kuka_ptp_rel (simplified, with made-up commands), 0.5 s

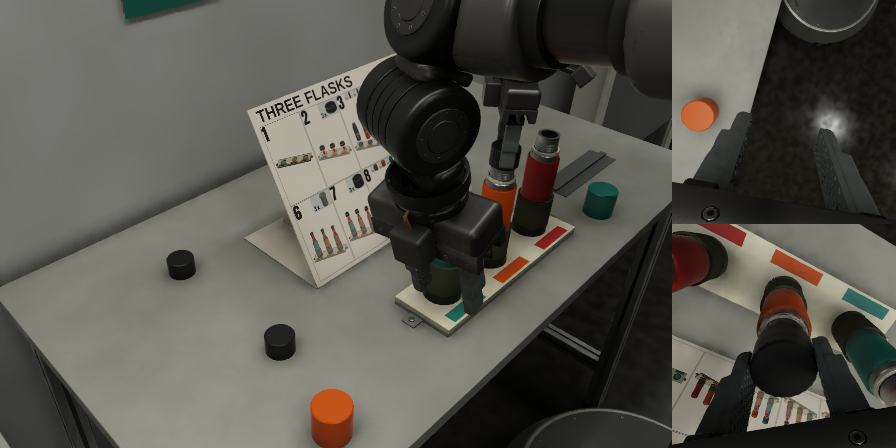R joints 119 -1 -112 121 -56 14 -157, 379 -19 218, 0 0 -100, -13 99 0, 43. L joints 131 52 -133 110 -72 35 -155, 436 376 272, -19 -19 -96, -88 47 8, 48. Torso joints 759. Base. Camera 434 860 687, 19 -79 -58, -97 -23 0

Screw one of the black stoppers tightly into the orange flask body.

R: PTP_REL {A1 -2.93, A2 -0.50, A3 -0.16, A4 -0.50, A5 -1.44, A6 -2.23, A7 36.13}
R: GRIP(32.2)
L: PTP_REL {A1 0.04, A2 -0.11, A3 0.00, A4 -0.17, A5 -0.07, A6 0.15, A7 -0.09}
SET_torso({t1 -1.0})
